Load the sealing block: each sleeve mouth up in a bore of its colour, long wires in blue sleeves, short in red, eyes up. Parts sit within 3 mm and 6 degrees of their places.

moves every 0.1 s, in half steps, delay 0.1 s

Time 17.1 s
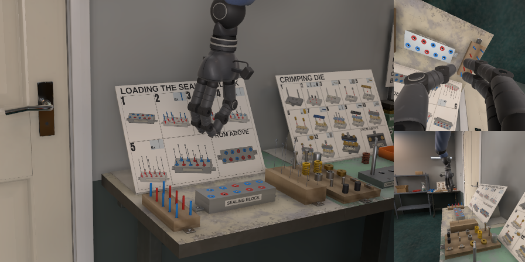C514 R507580570492600501437496423012t500482677i515517678m485517678e603463625

R442564452491474495500e436554471
R445574454491474495500e434560467
R449580455492476497500
R458586462494480497500
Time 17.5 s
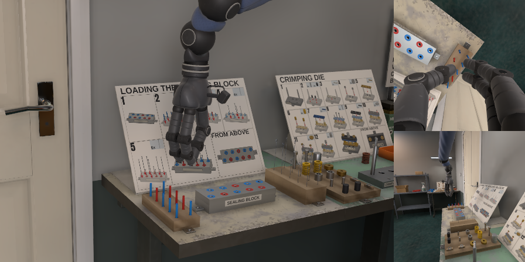C514 R496594562497600494451494413012t500482677i515517678m485517678e593471619

R467586471496484498500
R478578480496490500500e460556484
R491566487498494500500
R497548494
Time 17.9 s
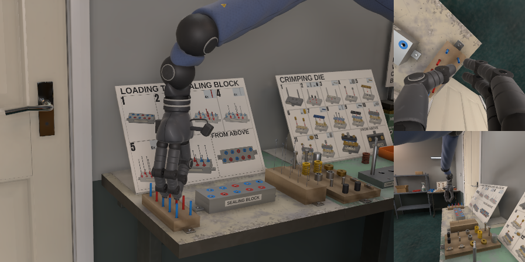C514 R489614556500600491461492408012t500482677i515517678m485517678e580485613

R502534496
R500516498
hold
R502498498
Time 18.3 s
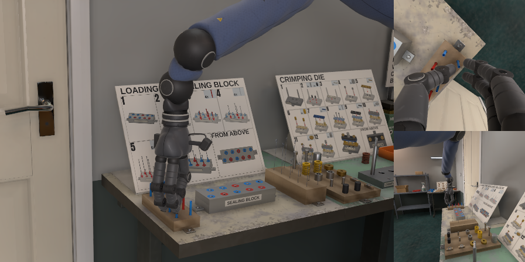C514 R489619556500600491461491408012t500482677i515517678m485517678e579489613

hold
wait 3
R502498500
hold
hold
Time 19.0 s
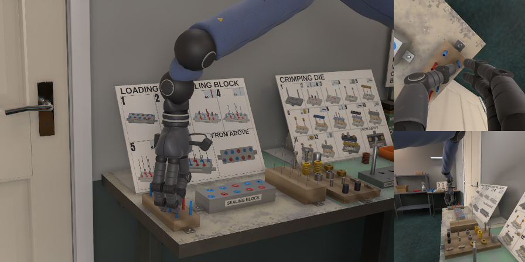C514 R489619556500600491461491408012t500482677i515517678m485517678e579489614

hold
R500500498t500505500i500495500m500495500
R500502498
R502502498t500505500i500494500m500494500
Rt500505500i500494500m500494500
